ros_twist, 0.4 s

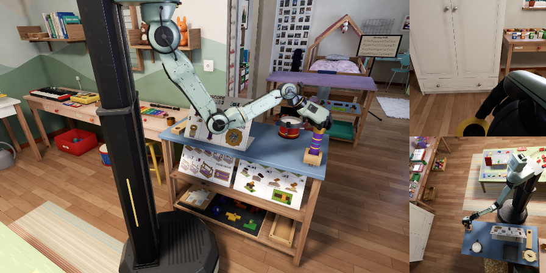R 799 -9 208, 48 31 -82, 56 -83 1, 33, tips 20 20 149, 20 91 150, 8 54 76, -14 51 67. Base. Camera 109 -903 665, 12 88 -46, 99 -15 -2

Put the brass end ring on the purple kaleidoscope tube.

twist: {linear: {x: 0.000, y: 0.000, z: 0.001}, angular: {x: 0.00, y: 0.00, z: 0.00}}
gripper: {position: 0.044}
thumb: {thumb_x: -0.003, thumb_y: -0.060, thumb_z: 0.006}
index: {index_x: -0.004, index_y: 0.056, index_z: 0.006}
middle: {middle_x: 0.000, middle_y: -0.001, middle_z: 0.011}
ring: {ring_x: 0.000, ring_y: 0.000, ring_z: 0.009}
cmd_vel: {linear: {x: 0.000, y: 0.000}, angular: {z: 0.000}}
